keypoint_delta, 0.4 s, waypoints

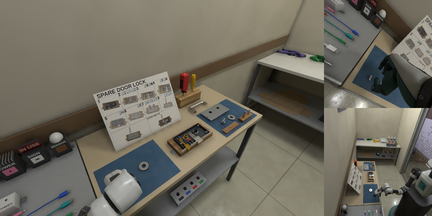R -178 593 261, 0 100 0, -59 0 81, 15, tips 17 25 106, 17 67 107, 6 44 74, -10 40 66, -22 39 59. Base. Camera 1452, -2 61 79, 100 3 0

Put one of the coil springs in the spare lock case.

R501556499504499498499499506t500500500i500501500m499500501r500500500l500500500
